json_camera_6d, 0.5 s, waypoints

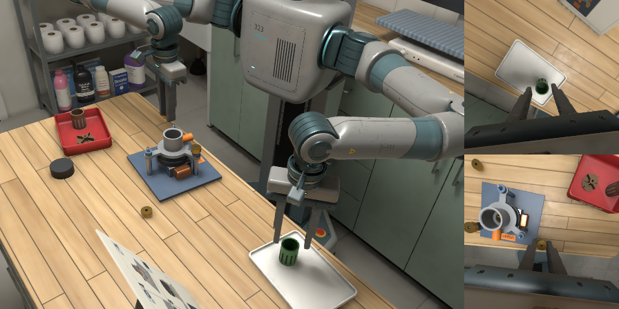R -177 -112 1233, -6 79 62, -60 -52 61, 25. L 124 173 927, -5 78 62, -98 -16 13, 52. Camera 777, 5 -79 -62
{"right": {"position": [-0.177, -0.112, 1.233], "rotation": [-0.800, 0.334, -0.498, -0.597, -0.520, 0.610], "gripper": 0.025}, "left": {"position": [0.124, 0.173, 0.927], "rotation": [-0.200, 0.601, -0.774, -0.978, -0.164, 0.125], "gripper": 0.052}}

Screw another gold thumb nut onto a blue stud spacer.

{"right": {"position": [-0.156, -0.118, 1.174], "rotation": [0.246, 0.612, -0.752, -0.968, 0.111, -0.226], "gripper": 0.000}, "left": {"position": [0.124, 0.173, 0.927], "rotation": [-0.200, 0.601, -0.774, -0.978, -0.163, 0.126], "gripper": 0.052}}
